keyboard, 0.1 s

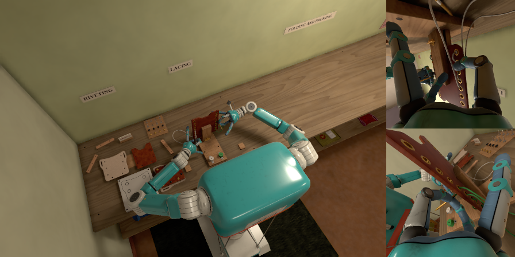R 90 1211 805, -91 14 -39, 13 99 5, 0, tips 0 -6 112, 90 0 114, 0 7 112, -89 0 114. L -50 1270 729, 39 38 84, -83 55 14, 18, tips 0 16 111, 94 0 110, 0 -16 111, -96 0 109. Base. Camera 1379, -4 84 54, 100 5 0

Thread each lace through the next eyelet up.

L> d1 f2 w3 x6
